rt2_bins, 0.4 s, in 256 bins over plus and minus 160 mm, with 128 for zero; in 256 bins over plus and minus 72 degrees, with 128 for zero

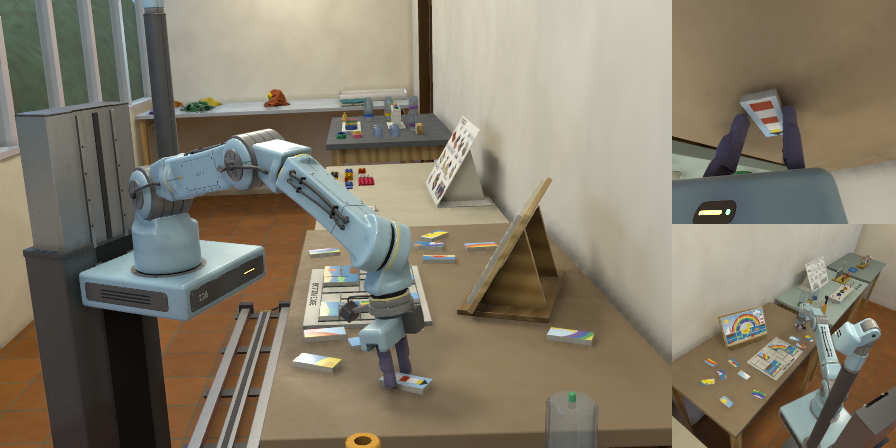R 736 -289 21, 17 -1 -98, 7 100 0, 41. Base. Camera 1148 -1311 532, -44 86 -25, 90 44 -4

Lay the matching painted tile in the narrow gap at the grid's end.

0 128 128 127 128 128 128 160 128 128 128
